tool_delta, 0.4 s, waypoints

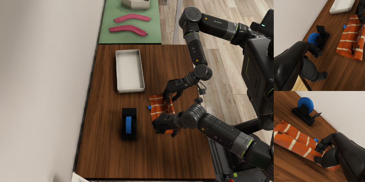R 155 1021 873, -21 98 -1, -97 -21 -7, 10, tips 14 32 125, 24 57 126, 7 58 125, -10 42 58, -22 41 52. L 112 950 638, 0 100 0, 85 0 -53, 52, tips 15 -13 125, 24 -80 125, 7 -80 125, -10 -40 66, -22 -39 60. Base. Camera 1078, -1 74 68, 100 1 0

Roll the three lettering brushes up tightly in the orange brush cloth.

R500512504530501500490t502512497i499495498m500496498r500499501l500500500 L500500500500500500501t500500500i500500500m500500500r500500500l501500499 B499500501
